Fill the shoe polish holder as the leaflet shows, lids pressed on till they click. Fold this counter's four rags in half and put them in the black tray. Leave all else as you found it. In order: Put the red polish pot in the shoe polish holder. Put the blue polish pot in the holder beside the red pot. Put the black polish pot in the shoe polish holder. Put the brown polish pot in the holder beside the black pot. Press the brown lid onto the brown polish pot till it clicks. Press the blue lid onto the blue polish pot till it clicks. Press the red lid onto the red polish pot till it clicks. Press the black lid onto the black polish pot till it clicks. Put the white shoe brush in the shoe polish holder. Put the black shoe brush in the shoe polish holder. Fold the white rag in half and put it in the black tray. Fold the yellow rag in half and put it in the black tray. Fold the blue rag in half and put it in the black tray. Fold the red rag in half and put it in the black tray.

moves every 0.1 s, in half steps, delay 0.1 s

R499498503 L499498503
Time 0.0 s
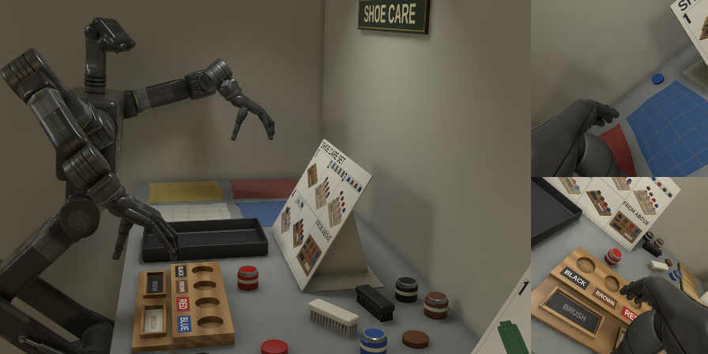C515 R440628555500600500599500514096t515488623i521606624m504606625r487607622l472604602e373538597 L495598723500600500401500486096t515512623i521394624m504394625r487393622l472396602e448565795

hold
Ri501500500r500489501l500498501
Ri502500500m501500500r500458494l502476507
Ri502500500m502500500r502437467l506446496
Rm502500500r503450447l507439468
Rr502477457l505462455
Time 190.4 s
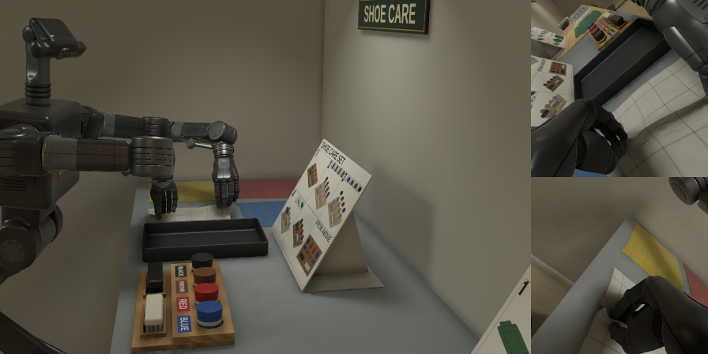C515 R425653692500600503486497599002t516541622i521556624m504560624r488557621l472559609e439584592 L470645700500600499490501599000t516452620i520440625m504444624r488446622l472445609e409602770

Rt502521490i499488495m500494498
Rt503524487i499485494m500494498r500498500l500499500
Rt504525487i499484494l500499500
Rt504524488l500498500
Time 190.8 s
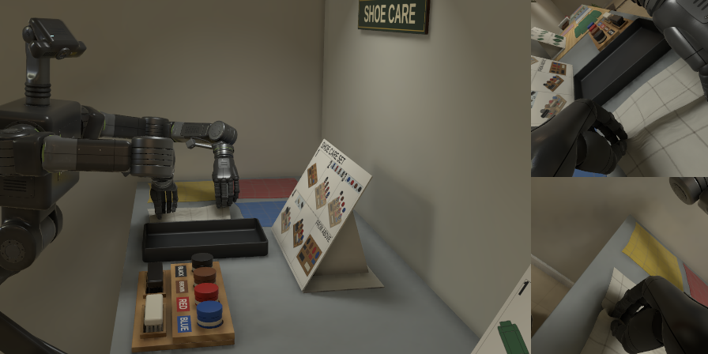C515 R425653692500600503486497599000t515543621i520556624m504555623r488555622l472557609e439584592 L470645700500600499490501599000t516452620i520440625m504444624r488446622l472445609e409602770

Rt504523489m500495498r500498500
Rt503520491i500485495l500498500
Rt503517493i501487496m500496499r500498500
Rt503515494i501488496
Rt502512495i500490496m500497499r500498500l501498500
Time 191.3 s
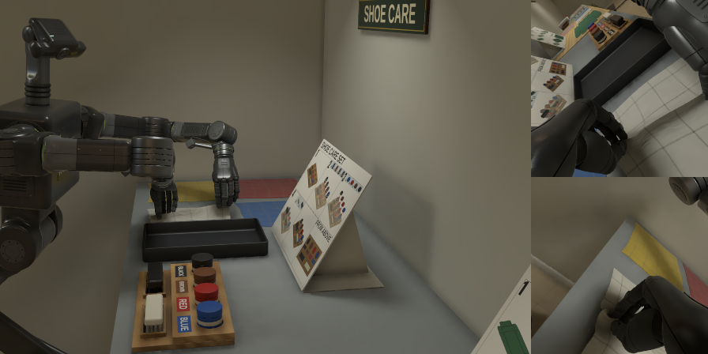C515 R425652692500600503486497599000t515543622i520556625m504555624r488553622l472554609e439584592 L470645700500600499490501599000t516452620i520440625m504444624r488446622l472445609e409602770

Rt501509497i499492497m500498500
R496500497t500505498i499494498m500499500 L496496497
R496494497t500504499 L498492496
R496486497t500503500i500495499m501500500 L499484498
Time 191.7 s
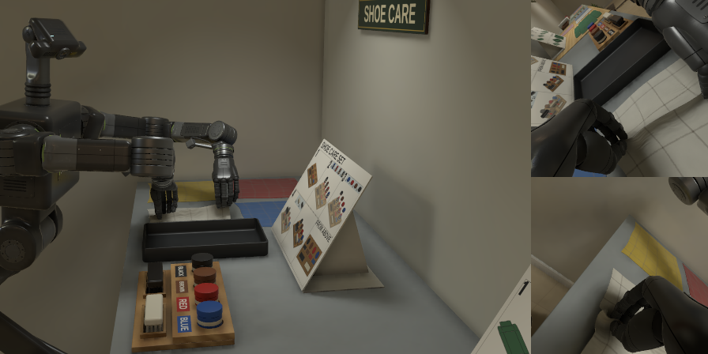C515 R425652692500600503486497599000t515542623i521556625m504555625r488551622l473552609e439584592 L470645700500600499490501599000t516452620i520440625m504444624r488446622l472445609e409602770

R497472499t500502500i500496499 L500474496
R497462499t500501500r500499500 L500466496
R496456497l500499500 L499462494
R498454496t500499500i500497499 L500462496
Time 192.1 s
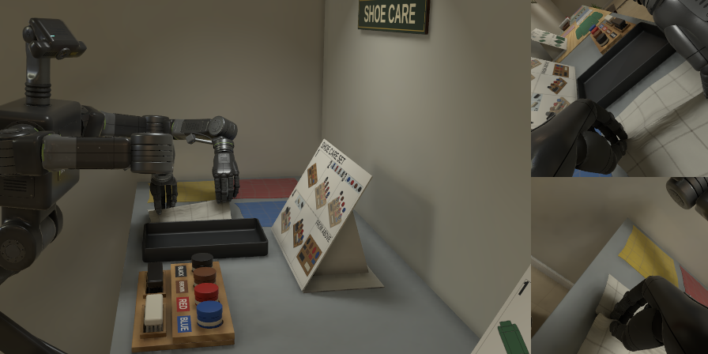C515 R425647692500600503486497599000t515541623i521555626m505555625r488551622l473552609e439582592 L470640700500600499490501599000t516452620i520440625m504444624r488446622l472445609e410600770

R498452496 L500462496
R498454496t500499500 L500460496
R496454497i500499500e497472499 L498460496
R496454497e497474499 L498460496
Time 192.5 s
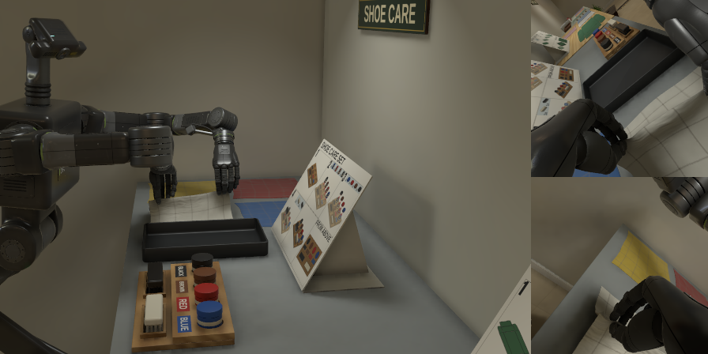C515 R425639692500600503486497599000t515540624i521554625m505555625r488550622l473551609e438578591 L471633699500600499490501599000t516452620i520440625m504444624r488446622l472445609e411598770

R498452496e496472497 L498460496
R498454496t500500501 L499462494
R498454496 L499460494
R498456496 L499462494
